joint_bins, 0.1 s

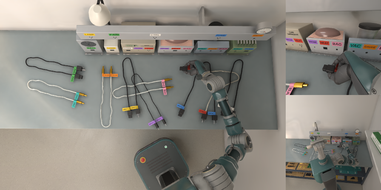R joints -4 44 10 92 54 -44 39, 544 -410 881, 36 49 -79, 81 -58 1, 10, tips 17 29 124, 15 63 125, 6 44 68, -9 40 61, -21 40 55. Torso joints 759. Base. Camera 386 -26 2125, 12 -7 -99, -49 -87 0

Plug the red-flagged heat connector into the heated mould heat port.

128 128 128 129 128 127 129 0 128 128 128 128 128 128 128 128 128 128 128 128 128 128 128 128 128 128 128
